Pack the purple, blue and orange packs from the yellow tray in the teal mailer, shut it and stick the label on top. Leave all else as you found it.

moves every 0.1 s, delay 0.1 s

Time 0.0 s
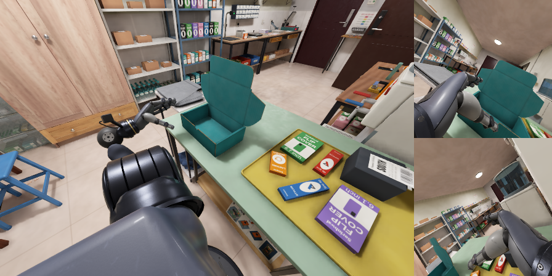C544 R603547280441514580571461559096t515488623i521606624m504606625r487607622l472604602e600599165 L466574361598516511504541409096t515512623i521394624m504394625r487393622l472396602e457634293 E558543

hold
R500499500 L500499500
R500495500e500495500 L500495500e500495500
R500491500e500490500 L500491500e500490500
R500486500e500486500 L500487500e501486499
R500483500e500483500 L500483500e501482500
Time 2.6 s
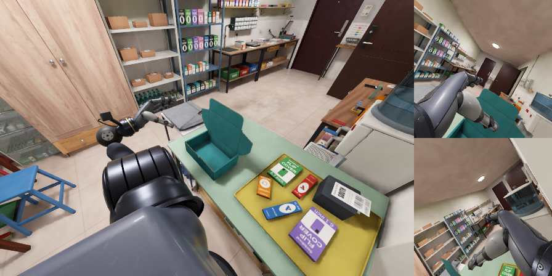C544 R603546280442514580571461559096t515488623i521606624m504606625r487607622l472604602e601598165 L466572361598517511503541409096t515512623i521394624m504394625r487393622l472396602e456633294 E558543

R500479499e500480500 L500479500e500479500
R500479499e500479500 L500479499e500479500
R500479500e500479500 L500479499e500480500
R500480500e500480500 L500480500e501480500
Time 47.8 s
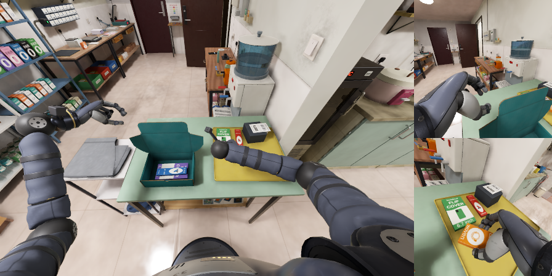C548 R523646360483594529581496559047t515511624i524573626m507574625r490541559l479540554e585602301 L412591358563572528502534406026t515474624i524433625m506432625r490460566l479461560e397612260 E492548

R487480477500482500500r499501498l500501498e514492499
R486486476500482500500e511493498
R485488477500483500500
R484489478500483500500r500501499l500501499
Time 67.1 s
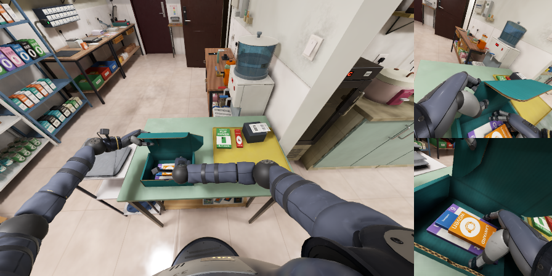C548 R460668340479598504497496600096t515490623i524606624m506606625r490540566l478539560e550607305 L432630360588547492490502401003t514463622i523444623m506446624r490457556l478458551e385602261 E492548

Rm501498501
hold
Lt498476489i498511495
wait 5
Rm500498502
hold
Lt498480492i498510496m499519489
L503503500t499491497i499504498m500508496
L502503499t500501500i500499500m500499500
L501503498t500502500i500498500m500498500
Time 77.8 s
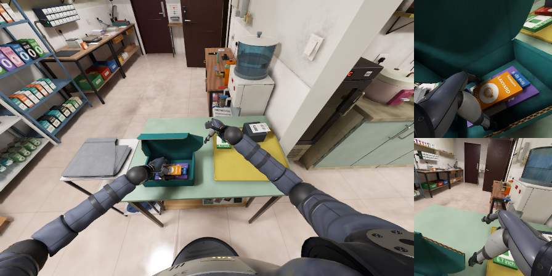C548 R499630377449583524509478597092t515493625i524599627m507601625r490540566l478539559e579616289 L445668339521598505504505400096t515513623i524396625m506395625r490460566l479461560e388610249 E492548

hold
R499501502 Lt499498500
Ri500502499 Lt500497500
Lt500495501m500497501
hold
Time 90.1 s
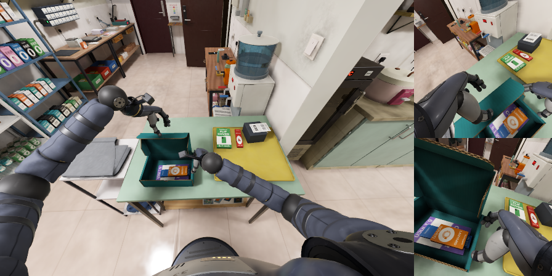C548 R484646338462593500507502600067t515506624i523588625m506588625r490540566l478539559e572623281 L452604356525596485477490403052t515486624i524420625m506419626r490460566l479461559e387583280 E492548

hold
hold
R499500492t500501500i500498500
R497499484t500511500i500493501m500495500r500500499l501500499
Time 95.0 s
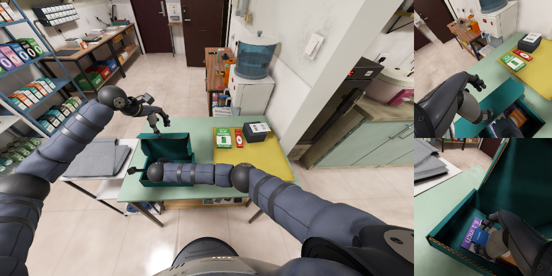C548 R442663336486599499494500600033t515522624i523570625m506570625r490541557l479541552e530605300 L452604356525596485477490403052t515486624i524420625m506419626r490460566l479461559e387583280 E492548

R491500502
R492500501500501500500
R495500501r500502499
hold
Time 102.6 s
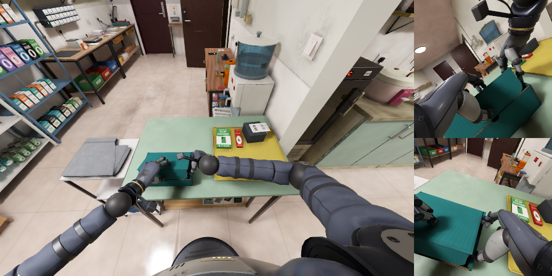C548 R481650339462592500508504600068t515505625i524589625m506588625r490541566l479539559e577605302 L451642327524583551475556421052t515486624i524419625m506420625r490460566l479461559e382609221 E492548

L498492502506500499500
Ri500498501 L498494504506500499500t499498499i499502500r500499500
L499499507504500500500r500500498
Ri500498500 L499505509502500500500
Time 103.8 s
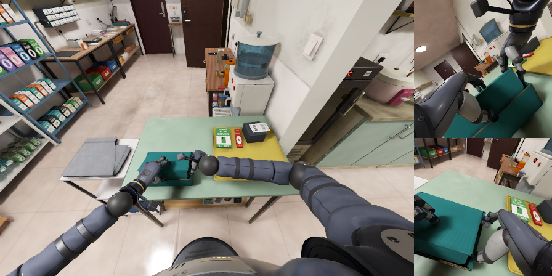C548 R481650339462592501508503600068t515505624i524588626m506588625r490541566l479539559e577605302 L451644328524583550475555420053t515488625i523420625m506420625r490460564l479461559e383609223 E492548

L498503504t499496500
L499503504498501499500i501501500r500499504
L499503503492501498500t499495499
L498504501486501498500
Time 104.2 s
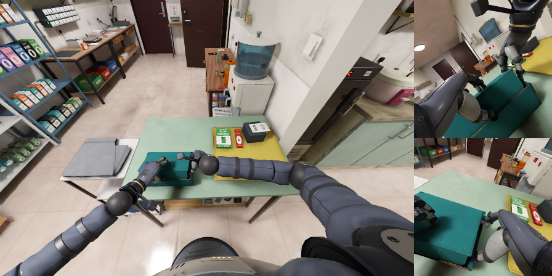C548 R481650339462592500508503600068t515505624i524588625m506588625r490541566l479539559e577605302 L451644328525585547475553419053t515488625i524420625m506420625r490459566l479461559e382609223 E492548

L498506499483501501500
R499510499 L498510498484502503500m500500501r500500499e486480527
R502502499 L499513497490502503500t500502500i499500500m500501501e493489516
R505492499t500505500 L499514498t501503500r500500498
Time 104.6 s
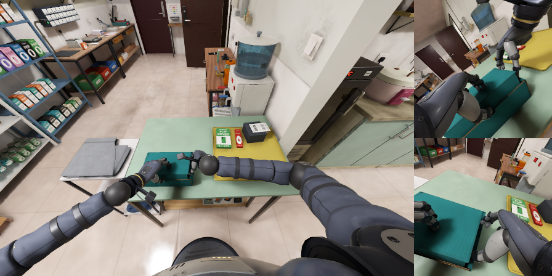C548 R481650338462593500508503600067t516505625i524588625m506588625r490541566l479539559e578605302 L451647326524593528473534410049t514483624i524420625m506419625r490459568l479461559e376601233 E492548

R509480500 L499514498499500500500r500501498
R513473500t500499500i500501500e513486505 L500513498m500502500
R510482500t500496500i500502500 L500509498
hold
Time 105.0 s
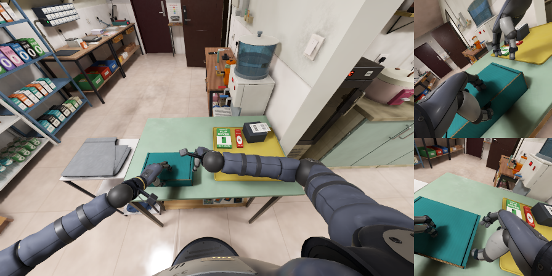C548 R486641338463593501508502600063t515509625i524586626m506588625r490541566l479539559e582602302 L451652324523594526473532409052t515486624i523420625m507418626r490460566l479461559e377602233 E492548

hold
hold
R500486500 L500487500m499503500
R500473500 L501472500
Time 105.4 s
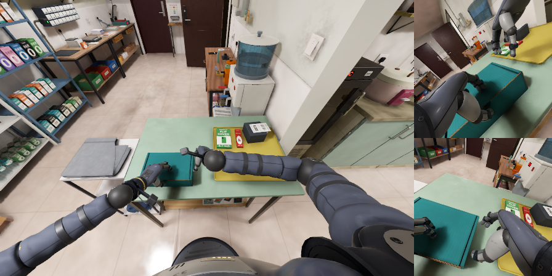C548 R486641338463593500508503600067t515506625i524588626m506588625r490541566l479539559e583600303 L451652324523594526473532409051t515486624i523420625m507419625r490460566l479461559e377602233 E492548

R500479500 L501464500m499500500
L500468500m500499500
L500480500
hold
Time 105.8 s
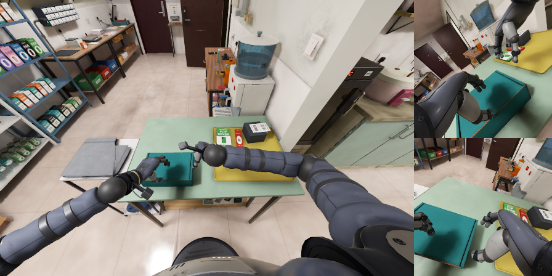C548 R486634338463593501508503600067t515506625i524588626m506588625r490541566l479539559e582598304 L451638324523594526473532409051t515486624i523420625m506420625r490460566l479461559e373596235 E492548

hold
hold
R500500500 L500500500
Re501501502 Le498501502
Re500503504 L500499500e497503503
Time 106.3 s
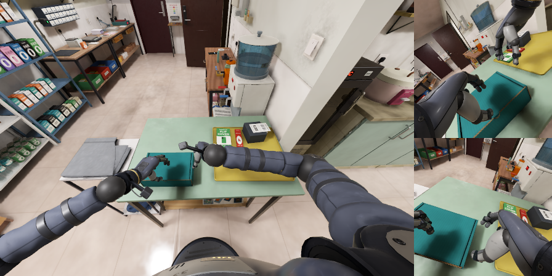C548 R486633338463593501508503600067t515506625i524588626m506588625r490541566l479539559e582598304 L451638324523594526473532409051t515486624i523420625m506420625r490460566l479461559e373595235 E492548

R500499500e500506504 Le497506503
Re499508504 Le497508503
Re499510505 Le497510503
Re499511505 Le496511504
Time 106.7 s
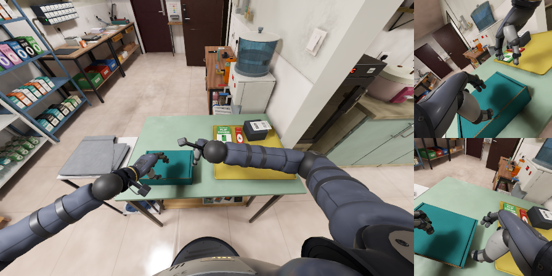C548 R486628338463593501508503600067t515506625i524588626m506588625r490541566l479539559e582595306 L451632324523594526473532409051t515486624i523420625m506420625r490460566l479461559e372592236 E492548

Re498512506 Le496511505
Re498512506 Le496512505
Re498512506 Le497512504
R500500500e498511505 Le497511504
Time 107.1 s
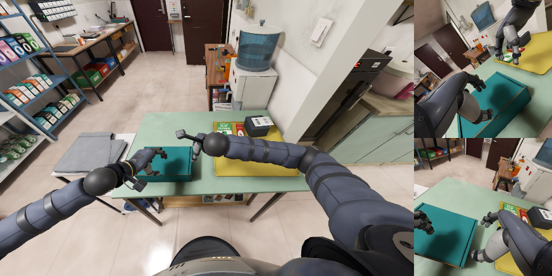C548 R486619338463593501508503600067t515506625i524588626m506588625r490541566l479539559e581592308 L451623324523594526473532409051t515486624i523420625m506420625r490460566l479461559e370589238 E492548

Re498509505 Le497510504
Re498508504 L500500500e498509504
Re499507503 L500501500e499507503
R500501500 Le499505502
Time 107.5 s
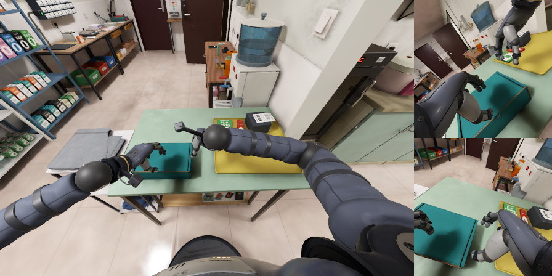C548 R486612338463593501508503600067t515506625i524588626m506588625r490541566l479539559e580589311 L451617324523594526473532409051t515486624i523420625m506420625r490460566l479461559e369586240 E492548

hold
hold
hold
hold
B499500502
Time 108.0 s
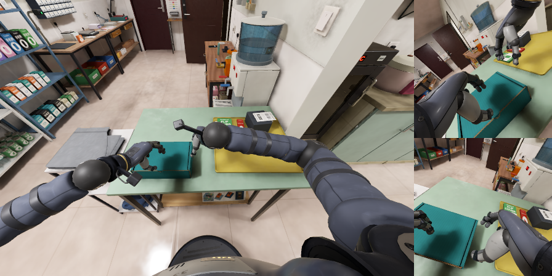C548 R486611338463593501508503600067t515506625i524588626m506588625r490541566l479539559e580589311 L451615324523594526473532409051t515486624i523420625m506420625r490460566l479461559e369586240 E492548

B493500514
B486500530
R499498497 L499499497 B481499540
B483499535
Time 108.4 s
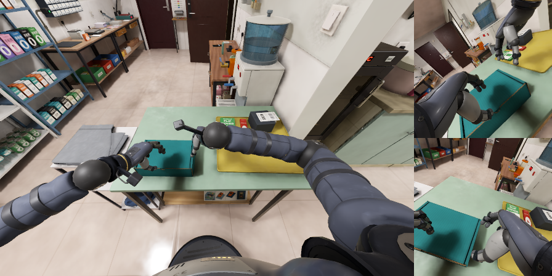C549 R486612337463593500508503600067t515506625i524588626m506588625r490541566l479539559e580589310 L451616324523594526473532409051t515486624i523420625m506420625r490460566l479461559e368586239 E492548

B491500519
R502502503 L502501503
hold
hold
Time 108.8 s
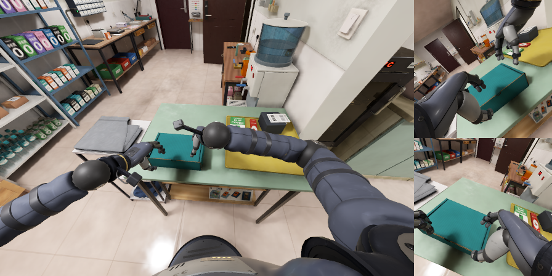C548 R486611338463593501508502600067t515506625i524588626m506588625r490541566l479539559e580589312 L451615324523594526473532409051t515486624i523420625m506420625r490460566l479461559e369586241 E492548

hold
hold
hold
hold
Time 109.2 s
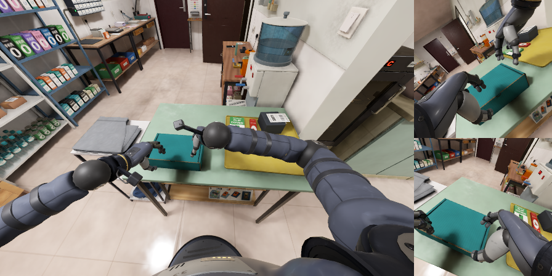C548 R486611338463593501508502600067t515506625i524588626m506588625r490541566l479539559e580589312 L451615324523594526473532409051t515486624i523420625m506420625r490460566l479461559e369586241 E492548

hold
hold
R507495497501500499500t500501500i500498500m500497500
R517492496503500499500t500510500i500490500m500489500
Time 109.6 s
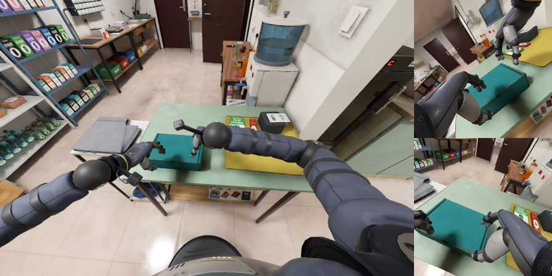C548 R486611338463593501508503600067t515506625i524588626m506588625r490541566l479539559e580589311 L451615324523594526473532409051t515486624i523420625m506420625r490460566l479461559e369586240 E492548

R532495503505500498500t500511500i500489500m500489500
R545500510506501497500t500509500i500496500m500495500
R550502513507501497500t500503500i500497500m500497500e547488478
R550502514507500497500i500498500
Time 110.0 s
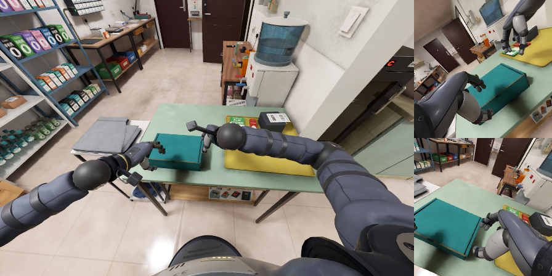C548 R499609339466594507509496600047t515516625i524578626m506578626r490541566l479539559e592587307 L451615324523594526473532409051t515486624i523420625m506420625r490460566l479461559e369586240 E492548

R550503514507500497500t500509498i499492499m500493498r500500498l500500499
R550503514507500497500t500504499i500497499m500498499r500500499l501500500
R549502514508501496500t500499500i500501500m500501500
R549502514508501496500r500500501l500500501e536479466
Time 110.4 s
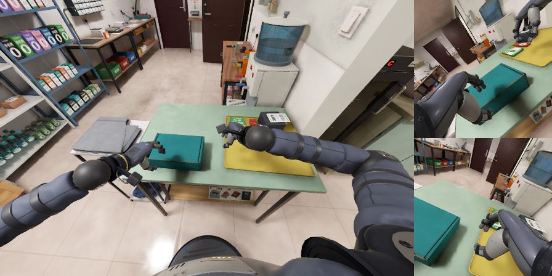C548 R521611346470594517509485598036t515522624i523573625m506573624r490541565l479539559e612581294 L451615324523594526473532409051t515486624i523420625m506420625r490460566l479461559e369586240 E492548

R550503514507500497500
R550503515507500497500
R549503514507501497500
R549503514508501497500
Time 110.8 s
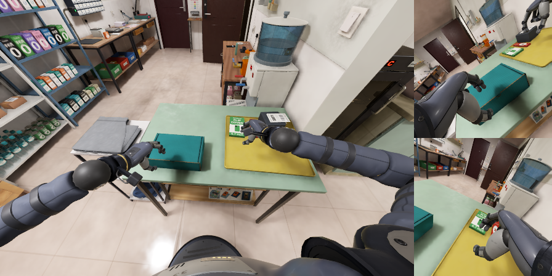C548 R543612353475593528508473596043t515518624i524576625m506576625r490541566l478539560e626571278 L451615324523594526473532409051t515486624i523420625m506420625r490460566l479461559e369586240 E492548

R550503514508501497500
R550503514507501496500
R550503514507500496500
R549503515508500497500
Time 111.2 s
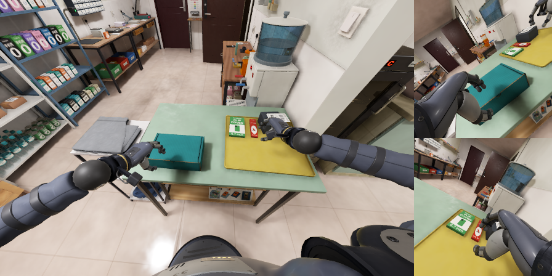C548 R565613359480590538507462592043t515518624i524576625m506576625r490541566l478539560e633563266 L451615324523594526473532409051t515486624i523420625m506420625r490460566l479461559e369586240 E492548

R549503515508501497500
R549503514507501497500
R550503514507501497500
R550503514508501497500
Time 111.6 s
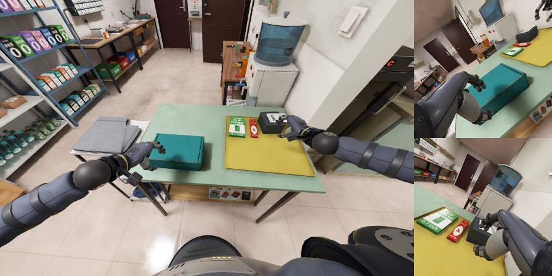C548 R587614366485586548506452587043t515518624i524576625m506576625r490541566l478539560e635556259 L451615324523594526473532409051t515486624i523420625m506420625r490460566l479461559e369586240 E492548

R549503515508501497500
R548504515507501496500
R543509517509501496500
R534515520510500495500
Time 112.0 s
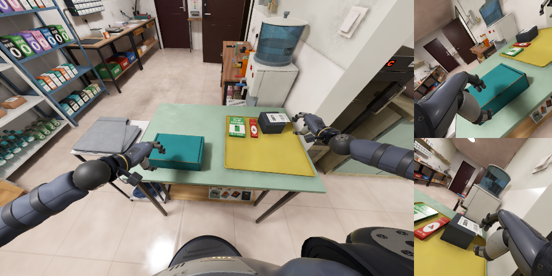C548 R609615373490581558504442582043t515518624i524576625m506576625r490541566l478539560e635555258 L451615324523594526473532409051t515486624i523420625m506420625r490460566l479461559e369586240 E492548

R517522523511500495500
R502525523511501495500e490531522
R495523519510501496500e489527521
R495516515508500497500
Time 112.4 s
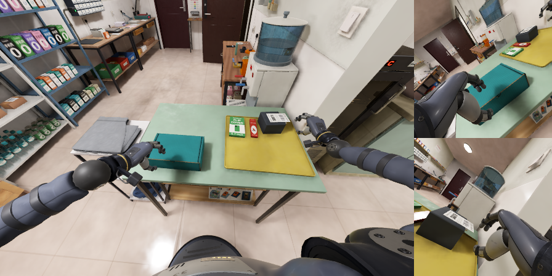C548 R618624383495572569500430572043t515518624i524576625m506576625r490541566l478539560e632566265 L451615324523594526473532409051t515486624i523420625m506420625r490460566l479461559e368586240 E492548

R497509507504500498500
hold
hold
hold
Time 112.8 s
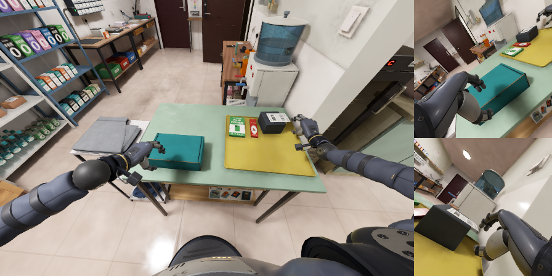C548 R617628387497567575498425566043t515518624i524576625m506576625r490541566l478539560e630572269 L451615324523594526473532409051t515486624i523420625m506420625r490460566l479461559e369586240 E492548

R500500500
hold
hold
R501500500
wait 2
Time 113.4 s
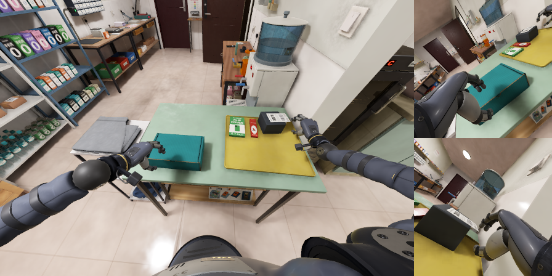C548 R617628387497567575498425567043t515518624i524576625m506576625r490541566l478539560e630572269 L451615324523594526473532409051t515486624i523420625m506420625r490460566l479461559e369586240 E492548

hold
R499500504t500506500i500495500m500496500
R498499509
R496499514t500506500i500495500m500495500
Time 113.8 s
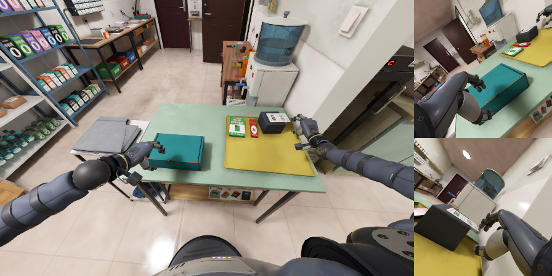C548 R617628388497567575498425567038t515520624i524573625m506574625r490541566l478539560e629573270 L451615324523594526473532409051t515486624i523420625m506420625r490460566l479461559e369586241 E492548

R496500516t500504500i500495500m500496500
R496501516t500504500i500495500m500496500
R496500514t500504500i500495500m500496500
R497500511t500504500i500495500m500496500
